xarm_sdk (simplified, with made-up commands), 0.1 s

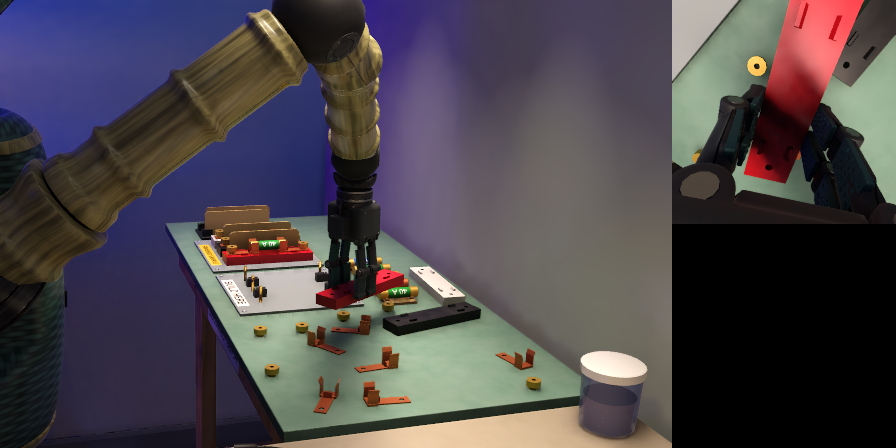R 701 6 91, 1 -1 -100, 41 -91 1, 46. Base. Camera -19 -1398 621, 42 87 -26, 90 -43 3
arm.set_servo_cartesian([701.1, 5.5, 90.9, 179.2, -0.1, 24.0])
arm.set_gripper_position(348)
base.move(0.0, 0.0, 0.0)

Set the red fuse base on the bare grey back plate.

arm.set_servo_cartesian([682.6, 64.9, 91.7, 179.7, -0.5, 12.0])
arm.set_gripper_position(308)
base.move(0.1, 0.0, 0.0)
